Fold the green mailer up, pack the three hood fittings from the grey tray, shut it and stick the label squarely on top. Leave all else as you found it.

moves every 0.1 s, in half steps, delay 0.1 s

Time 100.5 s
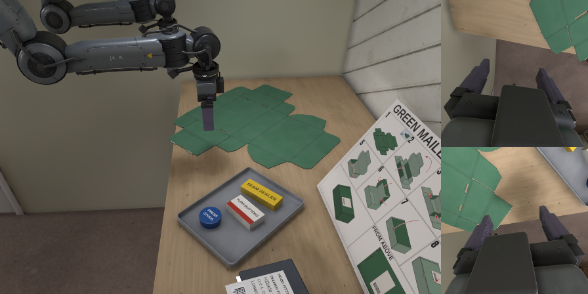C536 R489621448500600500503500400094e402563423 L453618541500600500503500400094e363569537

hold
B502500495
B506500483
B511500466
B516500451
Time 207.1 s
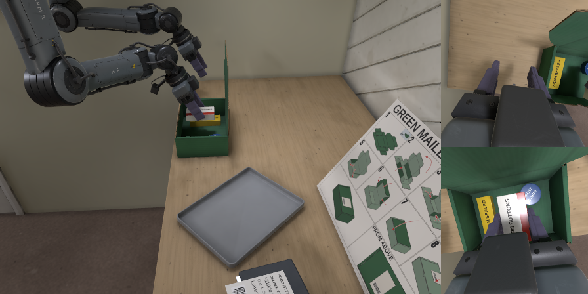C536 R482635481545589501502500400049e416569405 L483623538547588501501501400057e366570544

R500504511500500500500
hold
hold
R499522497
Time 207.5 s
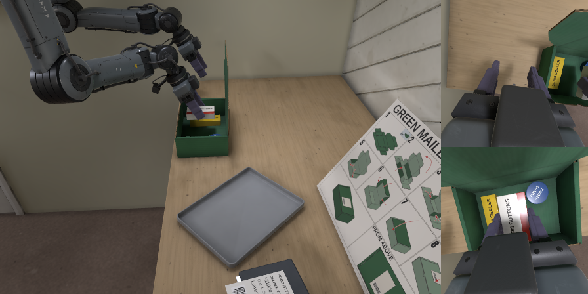C536 R482635482545589501502500400049e416569407 L483623538547588501501500400057e366570544

R497544497
R496552499
R498550499
R500544500
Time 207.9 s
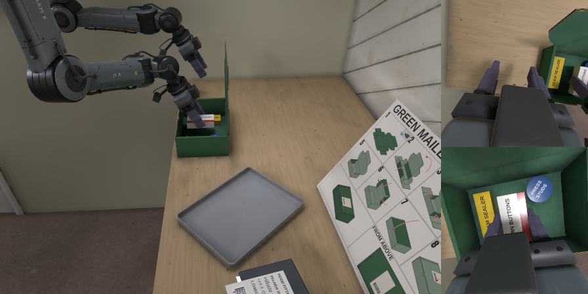C536 R481646482545589501502500400049e412570410 L483623538547588501501501400057e366570544

R498536499
R498528499
R500522500500500500513
hold
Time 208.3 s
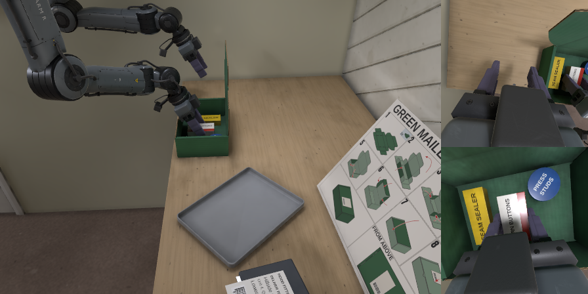C536 R481653482545589501502500400049e411570413 L482623538547588501501501400057e366570544

R500502500
R500500500
hold
hold
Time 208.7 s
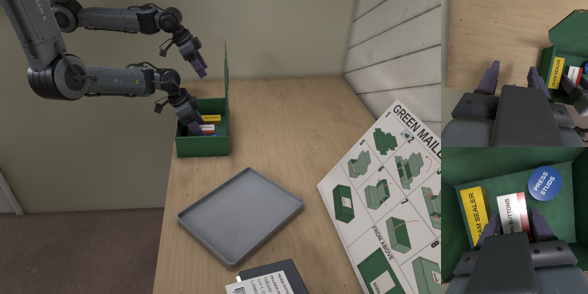C536 R481653482545589501502500400062e411570413 L483623538547588501501500400057e366570544

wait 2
L499500502
R500500504 L498500506500498500500 B500500497
R500500511500498500500 L494500510 B500500494
R498500514500496500500 L490500513500496500500 B500500491
R497500518500494500500 L489500517500494500500 B500500488
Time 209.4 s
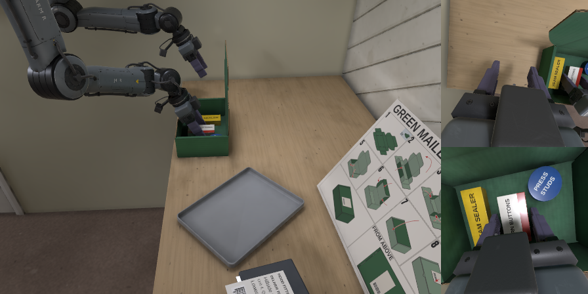C536 R481653482545589501502500400062e411570414 L482623538547588501501500400057e366570545

R498500521500494500500 L487500521500494500500 B500500485
R498500525500494500500 L484500524500494500500 B500500484
R497500529500492500500 L482500527500492500500 B500500482
R496500531500490500500 L481500531500492500500 B500500480
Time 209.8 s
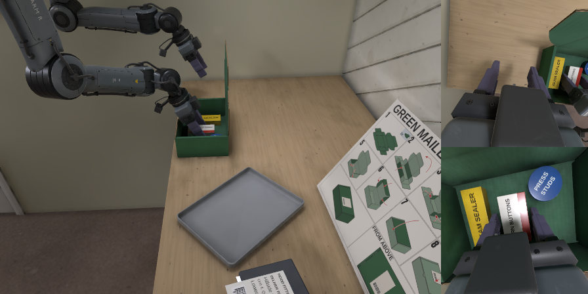C536 R481653482545589501502500400062e409570415 L482623538547588501501500400057e366570546

R496500531500492500500 L478500532500492500500 B501500479
R496500531500492500500 L478500532500492500500 B501500478
R497500533500490500500 L479500535500490500500 B500500478
R495500533500490500500 L479500530500490500500 B500500478
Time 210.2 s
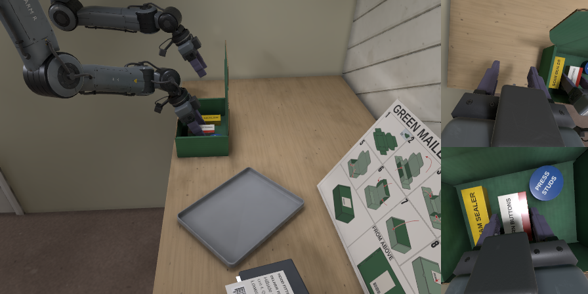C536 R481653482545589501502500400062e407570417 L482623538547588501501500400057e366569547

R494500532500492500500 L479500530500492500500 B500500479
R497500529500492500500e511498511 L482500529500492500500 B500500480
R498498527500492500500 L482500527500492500500 B500500482
R497500523500494500500 L484500524500494500500 B501500483
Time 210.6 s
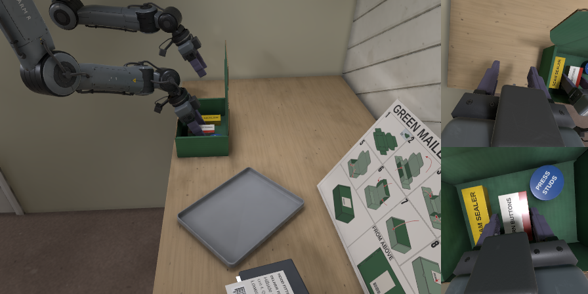C536 R481653482545589501503500400062e405569418 L482623538547588501501500400057e366569548

R497500523500494500500 L487500521500494500500 B501500485
R500500517 L491500518500494500500 B500500488
R499500513500496500500 L490500513 B500500491
R496500509 L492500510500498500500 B500500494
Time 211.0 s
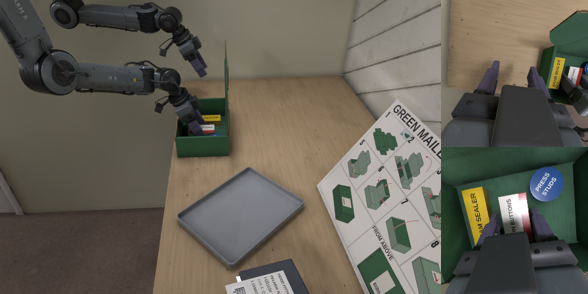C536 R481653482545589501502500400062e404569419 L482623538547588501501500400057e366568549

R500500504
hold
hold
R500496500 L500500500
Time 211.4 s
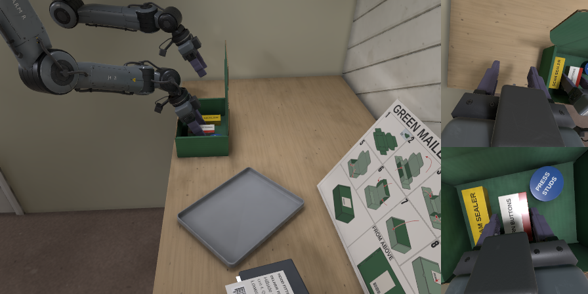C536 R481653482545589501502500400062e404569419 L482623538547588501501500400057e366568549

R500478500
R500456500
R500434500
R500422496499498497496 L500500500499502497500
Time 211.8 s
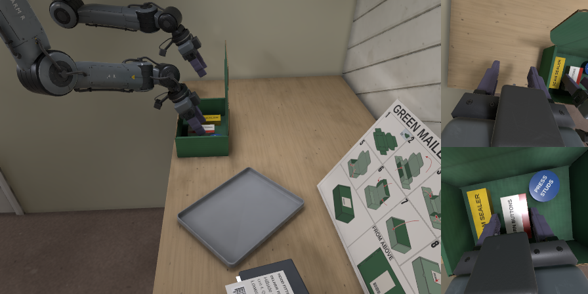C536 R481646482545589501502500400062e403569416 L482623538547588501501500400057e366568549

R497430480494488489500 L500498500493514491500
R493444458485474479494 L496496499488530482500
R493446432476460473500 L494494498488544471500
R495444412469452475500e546460374 L498492499492552462500
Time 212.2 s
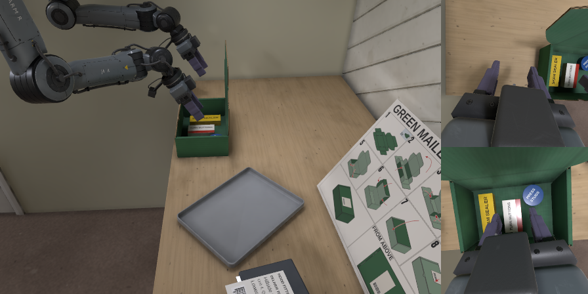C536 R480631476555584501516491402056e408567398 L482623538555582487485495401057e362567545

R501456395460450486500e545450378 L502490501506548453500
R509474387451450498500e536448394 L507490499522540446500e462486524
R513484389445454504500 L507492499531534444500e466488510
R517486395443460507500 L509492499536530443500
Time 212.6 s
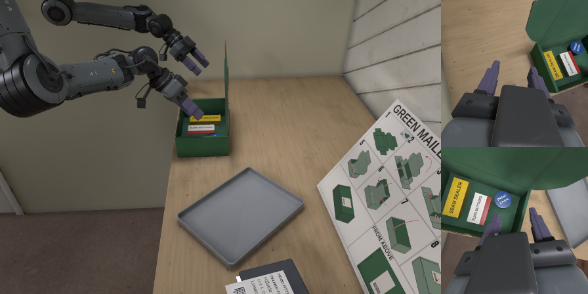C536 R480623453561579498549460423056e417555374 L483621538574561471453515413057e356565551

R521486411444462512500 L511490500540526443500
R523484423442462515500 L513490501544522444500
R530476443446462521500 L515488500550520451500
R538470466452464528500 L519486497556518462500
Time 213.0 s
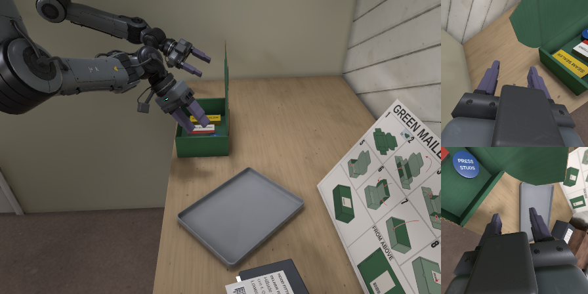C536 R484619434556581480572441464056e420549367 L485619538589535470454560435057e354563554

R544470481460470536500 L520484497555510488500
R549472485466476540500 L522484498551502512500
R551472492478478543500 L523482496549496528500
R552472499497480546500e492548611 L523482496544494539500
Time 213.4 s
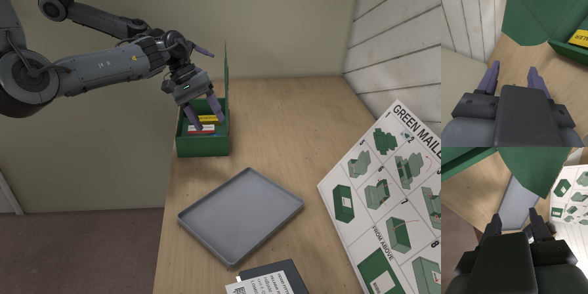C536 R494613429537587467591460497056e414560382 L490615537588542479453582468057e356564555

R546476503513482548500 L524482494541492547500
R536482512532490543500 L526482493536490555500
R526488517545500538500 L528484490527490562500e615526482
R517494518540504529500 L529484488512494567500e635520466
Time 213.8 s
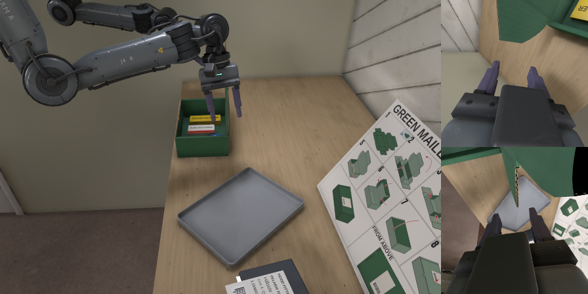C536 R503608431507599486600493505056e415566412 L495611536566575502426566488057e373569551

R510496513529504518500 L529486486499498571500e646510438
R507498505516504509500 L526488484493508571500
R502500501 L520492482488516568500
L516494487488514556500
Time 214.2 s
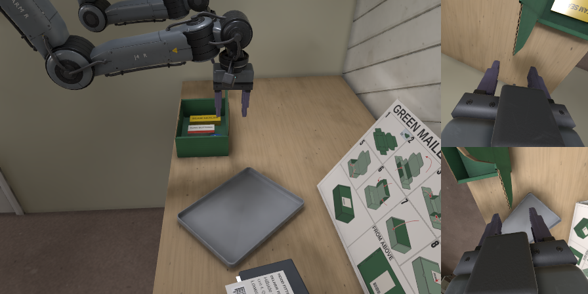C536 R505608433495600506600505502056e418565421 L501609532520598500402520491057e404568536

L510494491491510537500
L502498494494506519500
hold
L500500500
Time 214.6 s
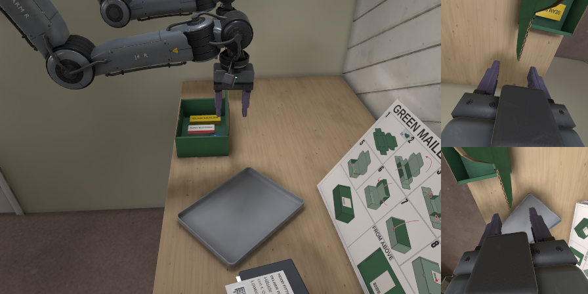C536 R505608433495600505600505502056e418565421 L503608531496600494400495498057e415565533

hold
hold
R501500503500500500492 L499500497500500500491
R498504516501500498500 L498506484501500498500
R494508532500500496484 L498510467501500496483
